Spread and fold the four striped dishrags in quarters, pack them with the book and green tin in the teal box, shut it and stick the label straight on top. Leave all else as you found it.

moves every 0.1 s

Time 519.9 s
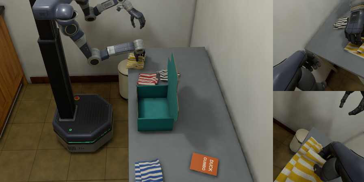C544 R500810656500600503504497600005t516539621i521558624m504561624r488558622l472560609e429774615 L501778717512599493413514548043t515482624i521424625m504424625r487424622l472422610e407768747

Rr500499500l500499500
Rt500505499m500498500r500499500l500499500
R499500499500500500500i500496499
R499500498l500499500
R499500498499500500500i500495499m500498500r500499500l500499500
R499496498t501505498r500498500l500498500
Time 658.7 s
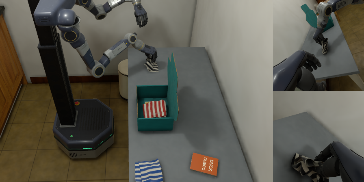C544 R524798640517599501598483508000t514537626i523552626m504553627r488547622l473549609e433777587 L504771712506598483464518592042t514482624i521425625m504425625r487424622l472422609e427758737

R478517498500501493500
R480515499500500492500
R482511499501500492500
R484508499501500493500
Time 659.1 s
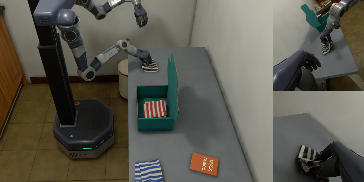C544 R516805639528596502596472507000t514537626i523552626m504553627r488547622l473549609e419780584 L504771712506598483464518592042t514482624i521425625m504425625r487424622l472422609e427758737

R487506499500500495500
R490505498500500496500
hold
hold
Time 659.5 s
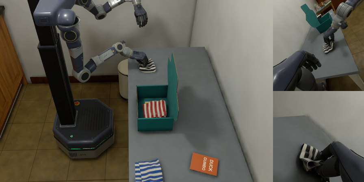C544 R512807639534594502594466507000t514537626i523552626m504553627r488547622l473549609e412781583 L504771712506598483464518592042t514482624i521425625m504425625r487424622l472422609e427758737

hold
R499500499
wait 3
Rt503522492i497489495m500493496r500501500l499500500
Rt502512496i498496498m500499498r499506500l499505500
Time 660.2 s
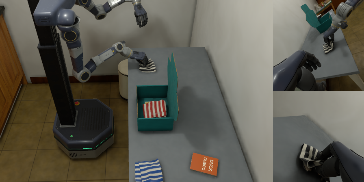C544 R512807639534594502594466507000t513537626i522552626m504553627r488547622l473549609e412781583 L504771712506598483464518592042t514482624i521425625m504425625r487424622l472422609e427758737

Rt502500498i499508500m500506498r500510500l499511500
Rt502493499i500513501m500509499r500512500l499514501
Rt502491499i500510499m500509499r501508499l500509500
Ri500505499m500505500r500507500l501506500
